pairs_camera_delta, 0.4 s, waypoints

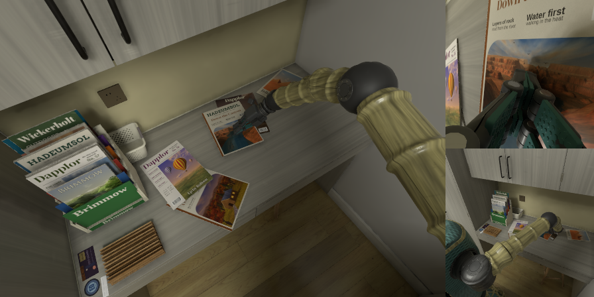R 67 -92 1123, -68 48 55, 72 30 63, 0. Base. Camera 909, -7 -56 -83

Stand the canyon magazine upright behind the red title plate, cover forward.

position x=+17 y=+17 z=-5 rotation rx=+0.3 ry=-0.5 rz=-0.3 | base forward=+0 left=+0 turn_left=+0.1
